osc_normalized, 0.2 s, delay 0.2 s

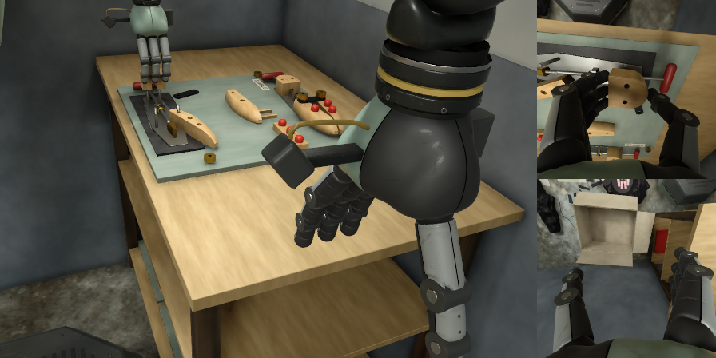R 375 -571 220, 0 0 -100, 0 100 0, 126, tips 0 -75 145, 23 74 147, 0 74 147, -23 74 147. L 383 276 95, 0 1 -100, 0 100 1, 52, tips 0 38 145, 23 -31 146, 0 -32 146, -23 -32 147. Base. Camera 181 -767 467, 38 76 -53, 91 -41 6

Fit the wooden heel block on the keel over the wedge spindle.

[0.000, 0.000, 0.000, 0.000, 0.000, 0.000, -1.00, 0.000, 0.000, 0.000, 0.000, 0.000, 0.000, 0.000, 0.000, 0.000, 0.000, 0.000, 0.000, 0.005, -0.003, -0.039, -0.015, -0.005, 0.010, 0.42, 0.000, 0.000, 0.000, 0.000, 0.000, 0.000, 0.000, 0.000, 0.000, 0.000, 0.000, 0.000, 0.000, 0.000, 0.000]
